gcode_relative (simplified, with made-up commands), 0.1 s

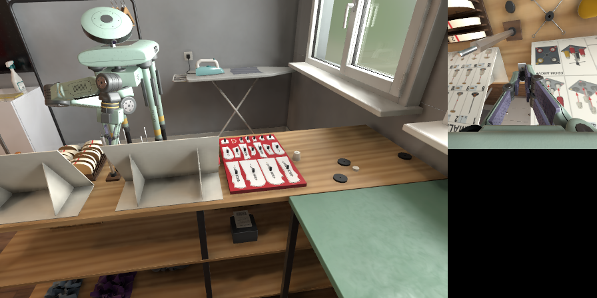R 721 75 203, 17 -16 -97, 11 98 -14, 10. Base. Camera 1655 455 666, -87 7 -49, 10 99 -4

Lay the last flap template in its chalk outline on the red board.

G91 G1 X-19.3 Y14.1 Z0.8 A0.4 B0.5 C0.5 S0.1
